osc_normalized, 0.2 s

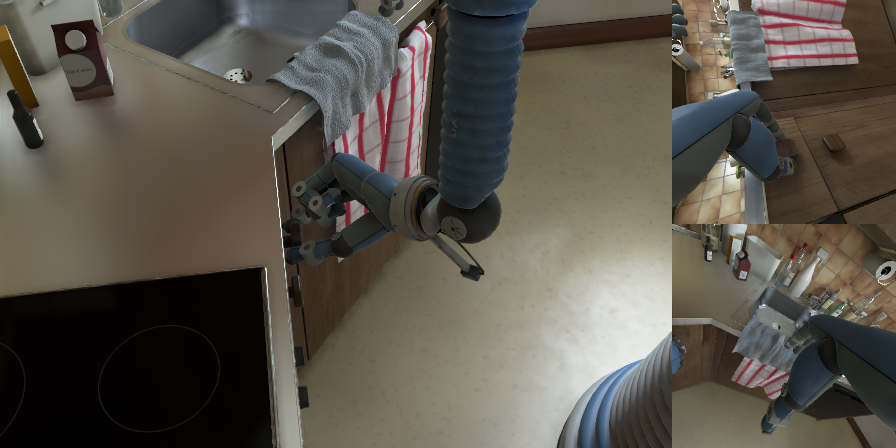R 717 102 1036, 0 0 -100, 100 0 0, 154, tips 26 -17 196, 37 167 199, 7 168 200, -22 168 194. L 720 454 817, 57 63 -53, -74 68 0, 20, tips 27 -44 198, 28 -107 199, 11 -72 102, -18 -69 90. Camera 184 953 1637, 45 -50 -74, -76 -64 -3

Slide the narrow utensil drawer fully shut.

[0.000, 0.000, 0.000, 0.000, 0.000, 0.000, -1.00, 0.000, 0.000, 0.000, 0.000, 0.000, 0.000, 0.000, 0.000, 0.000, 0.000, 0.000, 0.000, 0.021, 0.021, -0.005, 0.000, 0.000, 0.000, 0.94, -0.006, 0.126, 0.041, -0.020, -0.122, 0.043, 0.000, 0.000, 0.000, 0.000, 0.000, 0.000]
